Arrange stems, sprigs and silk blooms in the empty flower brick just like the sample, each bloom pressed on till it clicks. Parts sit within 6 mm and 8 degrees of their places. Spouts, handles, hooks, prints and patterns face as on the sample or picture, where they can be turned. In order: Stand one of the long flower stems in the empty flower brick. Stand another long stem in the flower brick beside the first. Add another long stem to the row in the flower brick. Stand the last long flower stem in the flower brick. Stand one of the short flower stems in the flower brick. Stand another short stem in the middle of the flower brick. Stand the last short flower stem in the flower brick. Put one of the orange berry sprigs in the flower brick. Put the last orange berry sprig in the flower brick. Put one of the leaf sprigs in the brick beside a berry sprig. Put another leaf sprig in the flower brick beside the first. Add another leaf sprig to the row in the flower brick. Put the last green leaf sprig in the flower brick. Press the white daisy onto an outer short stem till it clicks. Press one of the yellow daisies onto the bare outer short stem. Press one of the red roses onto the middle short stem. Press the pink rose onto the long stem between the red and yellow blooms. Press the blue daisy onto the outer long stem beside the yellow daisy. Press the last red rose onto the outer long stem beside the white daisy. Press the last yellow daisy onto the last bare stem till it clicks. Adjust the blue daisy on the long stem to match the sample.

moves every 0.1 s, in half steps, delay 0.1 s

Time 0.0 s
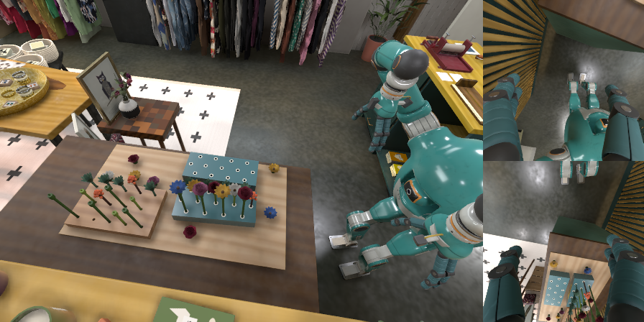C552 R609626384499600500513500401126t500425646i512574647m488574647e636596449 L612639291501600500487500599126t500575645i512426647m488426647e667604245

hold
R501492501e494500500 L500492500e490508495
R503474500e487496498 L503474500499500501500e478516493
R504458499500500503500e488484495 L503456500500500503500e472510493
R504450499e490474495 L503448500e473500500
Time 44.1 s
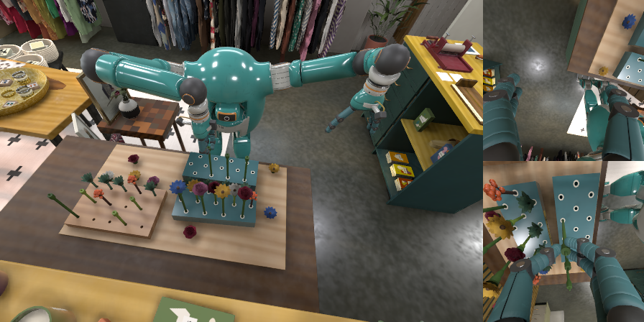C552 R477647378509600501515498599004t500489645i512509646m488510647e401590403 L595625384501600501400501493126t500575645i512426647m488426647e619600447

R501516501500500497500e499500501
R501530501t500506498i500497499m500493497
R500534500501500499500t500502499i500499500m500498499
R500530500t500499500i500501500m500501500
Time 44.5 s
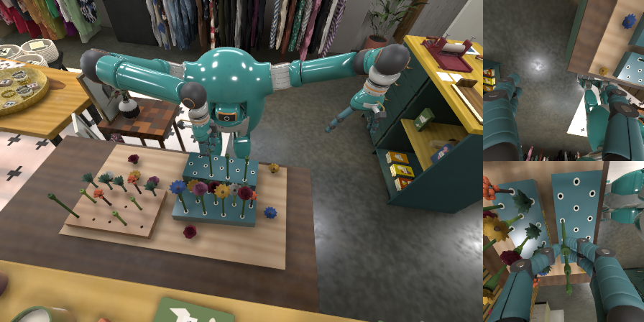C552 R478652378511599501515497599004t500489645i512509646m488511647e401590403 L595625384501600501400501493126t500575645i512426647m488426647e619601447

R501520501t500498500i500502500m500502500
R501510504t500497500i500504500m500503500
R500506506t500496500i500505500m500504500
R501500504t500493500i500508500m500507499
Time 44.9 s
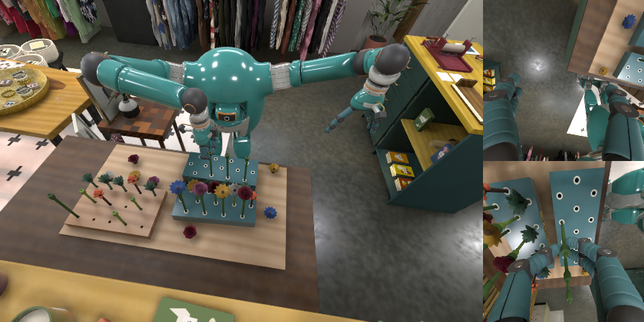C552 R478655379511599501515497599008t500487646i512511646m488513647e401592402 L595625384501600501400501493126t500575645i512426647m488426647e619601447

R499484501t500495500i500505500m500505499
R494468500
R476462492m500501500
R454462482
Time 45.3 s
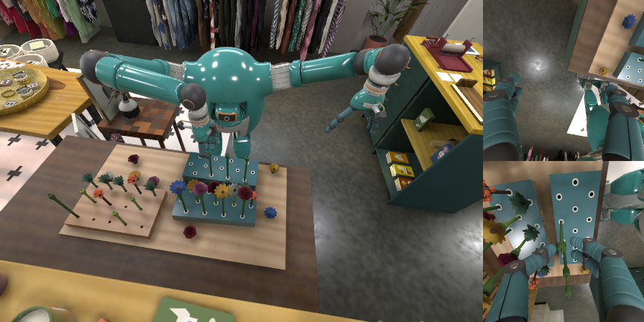C552 R477651379511599501515497599020t500481646i512518646m488519646e400591403 L595625384500600501400501493126t500575645i512426647m488426647e619601447

R429466475501500501500i500501500
R412472469500500503500
R404476465e450506534
R404478465498500504500e454508533
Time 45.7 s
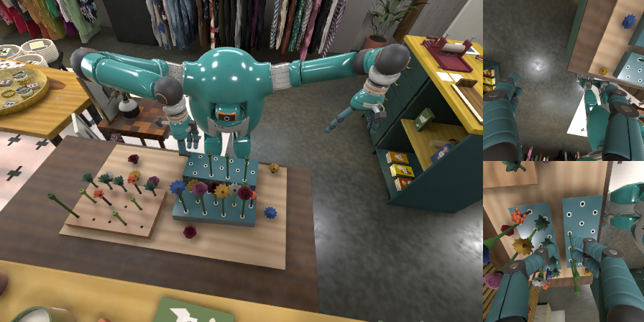C552 R460644373510600501515497599021t500481646i512518646m488519647e391592408 L595625384500600501400501493126t500575645i512426647m488426647e619601447

R404478465e460512528
R404480465500500503500
R404480465500500503500
R404480465498500504500
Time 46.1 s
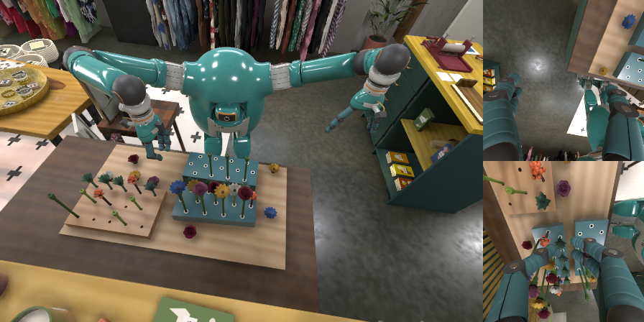C552 R439639365508600501515498599021t500481646i512519646m488519647e382595415 L595625384500600501400500493126t500575645i512426647m488426647e619601447

R403482464498500504500
R404488462500500506500
R404494462e490506509
R403500461498500504500e491504508
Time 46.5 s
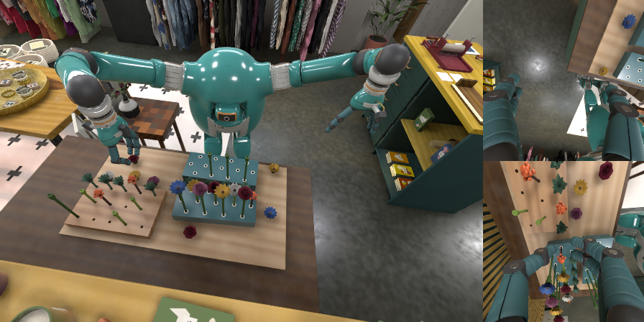C552 R417636357506600501515498599021t500481646i512519646m488519647e377598418 L595625384500600501400501493126t500575645i512426647m488426647e619601447

R403504461
R401508462498500504500
R401510462
R403508461498500504500
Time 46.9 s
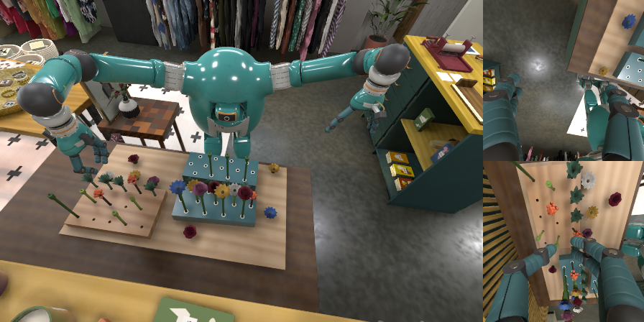C552 R395637349504600500515499599021t500481646i512519646m488519647e375600419 L595625384500600501400501493126t500575645i512426647m488426647e619601447

R406510461500500506500
R407512463
R411514464498500504500
R421514469
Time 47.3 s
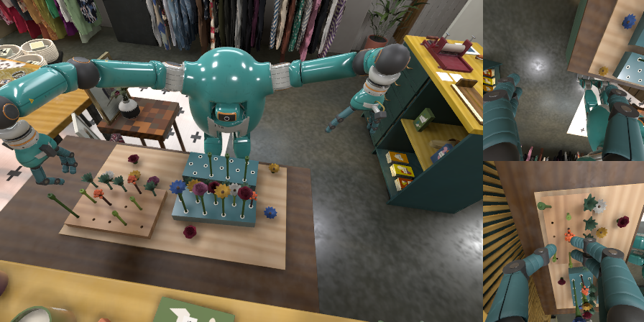C552 R374639341502600501516499599021t500481646i512519646m488519647e378602413 L595625384501600501400501493126t500575645i512426647m488426647e619601447

R447514477498500504500
R471514486
R488508492
hold
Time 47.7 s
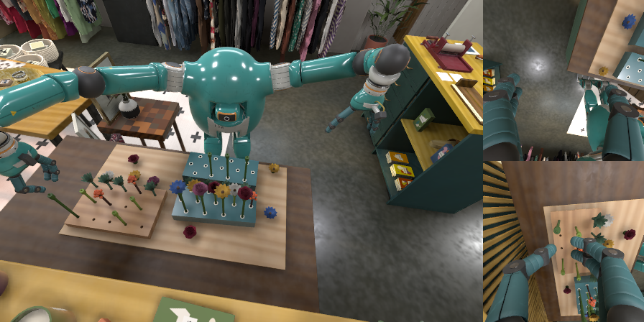C552 R364642337501600500516500599021t500481646i512519646m488519647e384605406 L595625384501600501400501493126t500575645i512426647m488426647e619601447

hold
R500500500
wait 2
R488510489
R478524482
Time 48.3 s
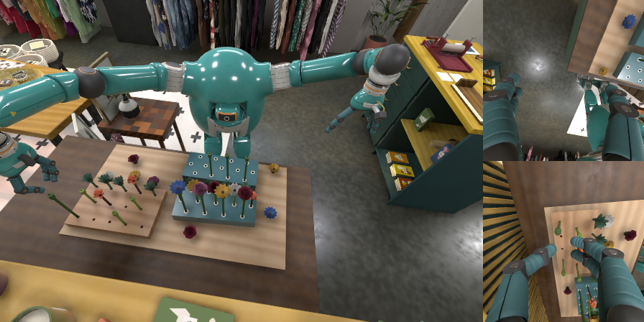C552 R364643337500600500516500599021t500481646i512519646m488519647e384606405 L595625384501600501400501493126t500575645i512426647m488426647e619601447

R482546484
R489558491t500505500i500496500m500496500
R493552498m500495500
R497536500t500505500i500496500m500495500
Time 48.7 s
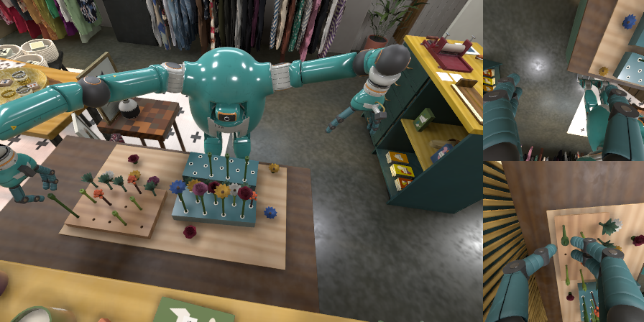C552 R361650334500600500516500599021t500481646i512518646m488519647e387611401 L596625384500600501400501493126t500575645i512426647m488426647e619601447

R500518500t500505500i500496500m500495500
Rt500505500i500496500m500495500
Rt500505500i500496500m500495500
Rt500500499i500496501m500500499
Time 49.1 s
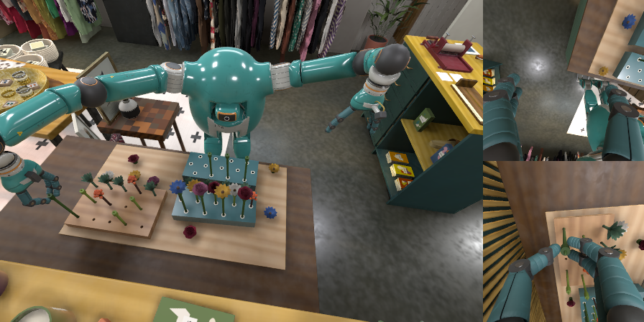C552 R360657333500600500516500599008t500488646i512513646m488513647e384612403 L595625384500600501400501493126t500575645i512426647m488426647e619601447

Ri500495500m500500499
Ri500495500
Rt500501500i500499500
Rt500505499i500497499m500497499
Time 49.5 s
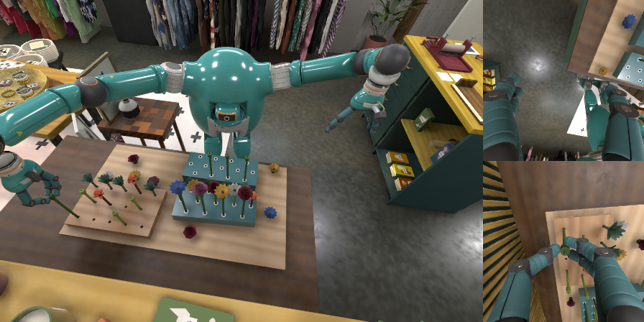C552 R360657333500600500516500599007t500487645i512509647m488513647e384612403 L595625384501600501400501493126t500575645i512426647m488426647e619601447

R500498500t500507497i500496497m500495498
R500482500
R503460500t500506498i500496498m500494498
R510438505
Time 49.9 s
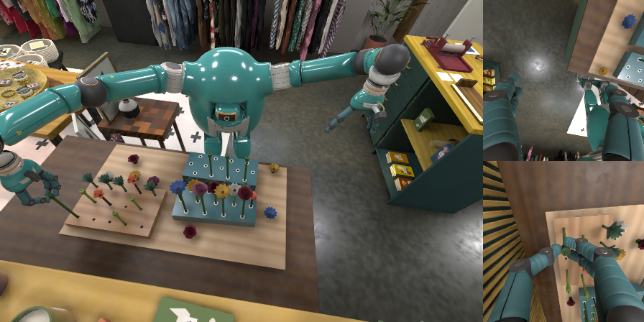C552 R360655334500600500516500599004t500489645i512507646m488512646e385612402 L595625384501600501400501493126t500575645i512426647m488426647e619601447

R519422510
R534412520
R548410527
R555412531
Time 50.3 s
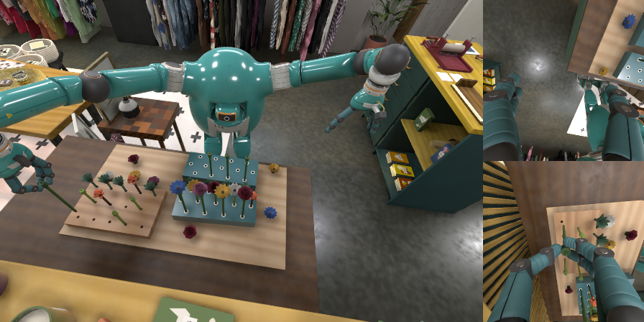C552 R364639336500600500515500599004t500489645i512507646m488512646e389605402 L595625384501600501400501493126t500575645i512426647m488426647e619601447

R562416530e501450528
R568418530e509450525
R575422529e514450525
R582432528e518448526
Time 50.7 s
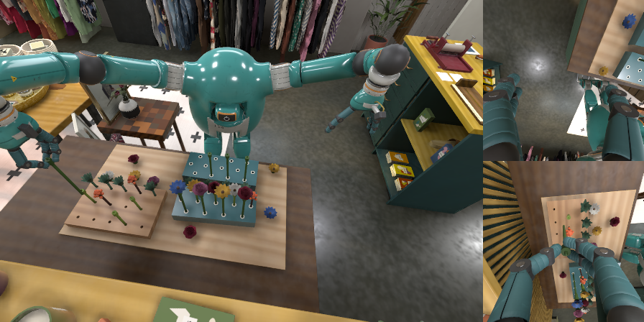C552 R376622342500600500516500599003t500489645i512507646m488512646e388594409 L595625384501600501400501493126t500575645i512426647m488426647e619601446

R591448526e520452525
R598474522e512468519
R605496518e502482514
R605520518e495492510
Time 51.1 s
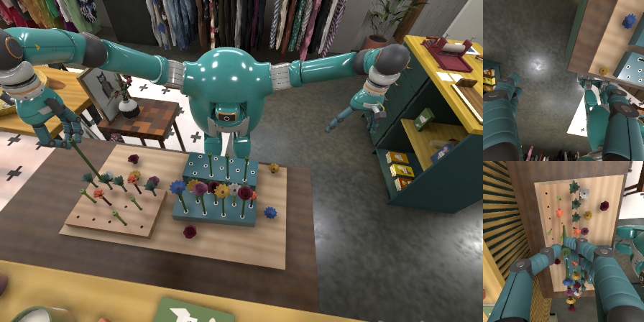C552 R397608348499600500515501599003t500489645i512507646m488512646e391584415 L595625384501600501400501493126t500575645i512426647m488426647e619601447

R602534521t500506497m500493497e495496507
R598544525t500507497i500496499m500492497e496500504
R595548530t500508497e497500503
R591546539e498498504
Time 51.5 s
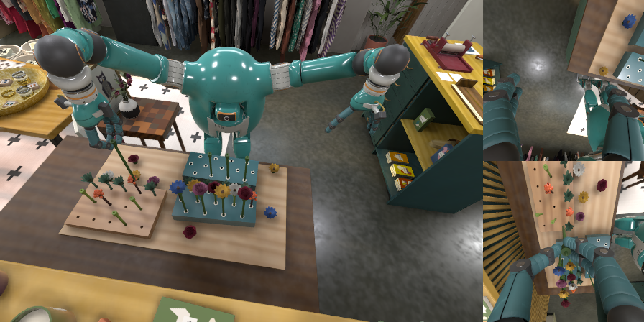C552 R420615353499600500515501599003t500489645i512507646m488512646e391583417 L595625384501600501400501493126t500575645i512426647m488426647e619601447

R590542546502500496500e503494503
R589538551
R589536557
R586538560
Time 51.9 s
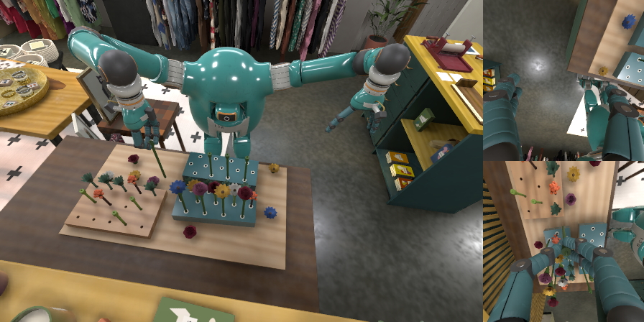C552 R440624363500600500515500599003t500490645i512507646m488512646e391581418 L595625384501600500400501493126t500575645i512426647m488426647e619600447

R582536561e516498488
R573540558e518502484
R561542550
R541538533
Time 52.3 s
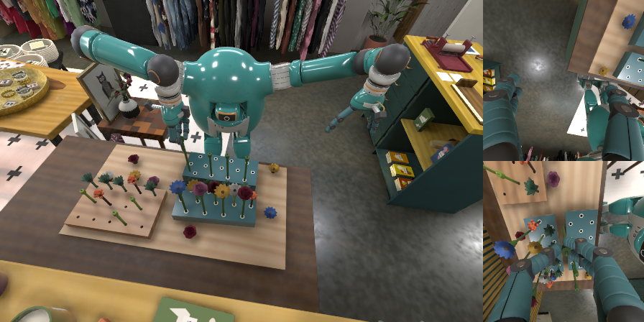C552 R458633376500600500515500599003t500490645i512507646m488512646e395581416 L595625384501600501400501493126t500575645i512426647m488426647e619601447

R520528517
R505516506t500506497i500498499
Rt500505498i500499500m500493498 L500500500
hold
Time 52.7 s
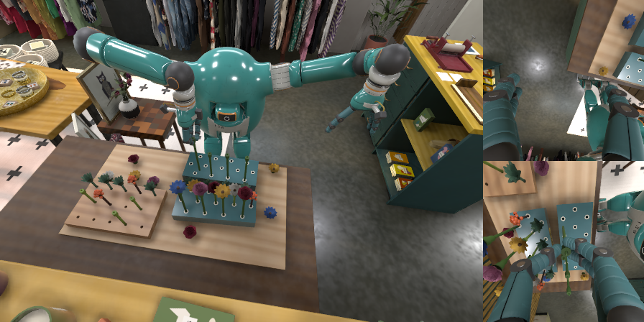C552 R464639381500600500515500599003t500490645i512507646m488512646e397581414 L595625384501600501400501493126t500575645i512426647m488426647e619601447

hold
hold
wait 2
R492504500503500503500
R482508498507500505500
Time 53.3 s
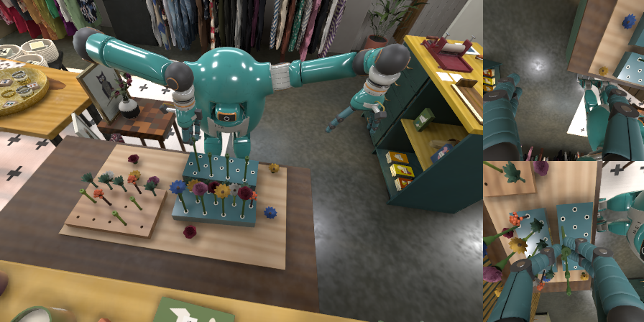C552 R464639381501600500515500599003t500490645i512507647m488513647e396581414 L595625384501600501400501493126t500575645i512426647m488426647e619601447

R480514496507500505500
R485522498506500503500
R492524500
R499522501501500501500
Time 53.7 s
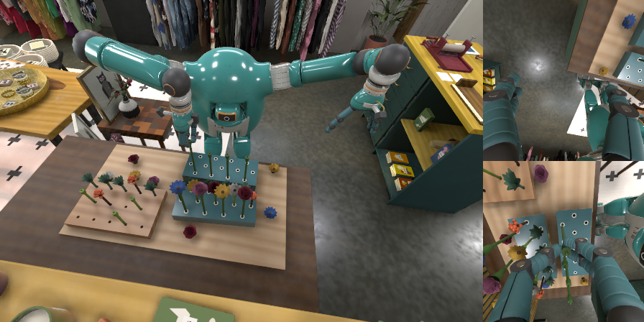C552 R460642380498600504515496599003t500490645i512507647m488513647e395583413 L595625384501600501400501493126t500575645i512426647m488426647e619601447

R501518501
R500516500
R500510500
R500504500
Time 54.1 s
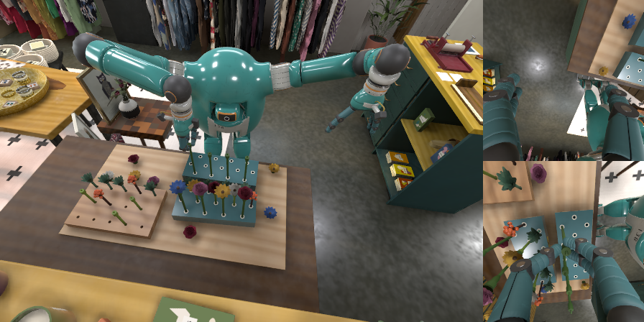C552 R460646381497600505515496599003t500490645i512507647m488513647e395584412 L595625384501600501400501493126t500575645i512426647m488426647e619601447

hold
hold
R500514500
R500530500501500499500t500504499m500494498
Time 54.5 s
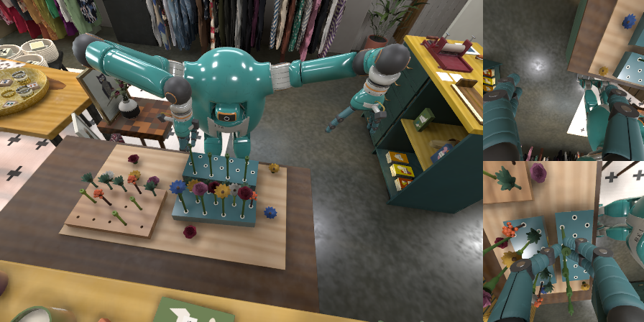C552 R460647381497600505515496599003t500490645i512507647m488513647e395584412 L595625384501600501400501493126t500575645i512426647m488426647e619601447

R500534500t500501500i500499500m500498500
R501530501t500499500i500501500m500501500
R501520504t500498500i500502500m500502500
R501510504t500497500i500504500m500503500
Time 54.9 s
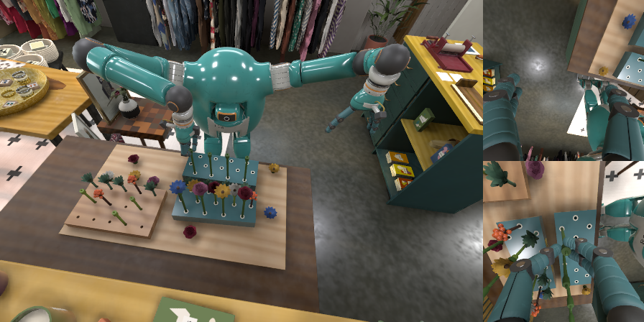C552 R460654381497600506515495599005t500488646i512507647m488514647e395586410 L595625384501600501400501493126t500575645i512426647m488426647e619601447

R501506504t500496500i500505500m500504500
R500500503t500493500i500511500m500507500e501494504
R500482500t500495500i500508500m500503500e500490508
R497464497e497490511
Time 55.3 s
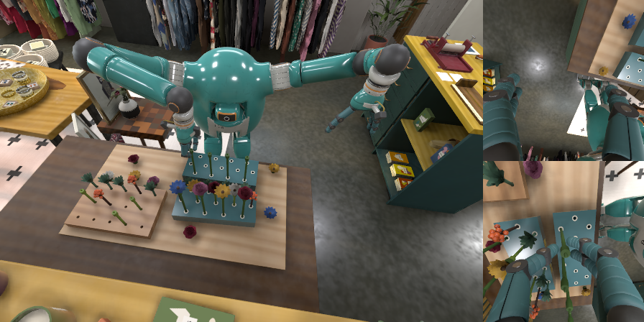C552 R460655381498600506515495599017t500483646i512515647m488519647e395586410 L595625384501600501400501493126t500575645i512426647m488426647e619601447

R471456489499500499500e479496519
R443458479t500499500e460504528
R417472470499500499500m500499500e449516530
R400488464e443526530
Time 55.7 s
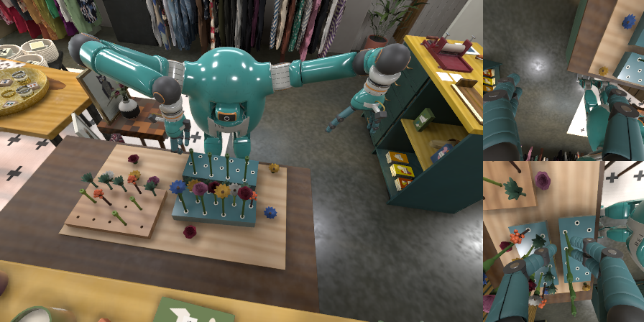C552 R452646378499600505515495599021t500481646i512518647m488519647e391585414 L595625384500600501400500493126t500575645i512426647m488426647e619600447

R394494461497500500500e446526533
R394498463
R396506465
R397512463497500500500
